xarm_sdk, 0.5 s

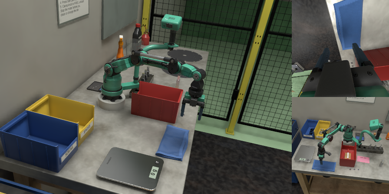R 442 155 1037, 0 0 -100, -72 -70 0, 60. Camera 1120 -511 1595, -74 48 -47, 50 86 10
arm.set_servo_cartesian([442.3, 155.3, 1037.0, -179.9, -0.3, -45.7])
arm.set_gripper_position(674)

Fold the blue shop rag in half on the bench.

arm.set_servo_cartesian([442.3, 155.5, 1036.4, -180.0, -0.3, -45.7])
arm.set_gripper_position(850)
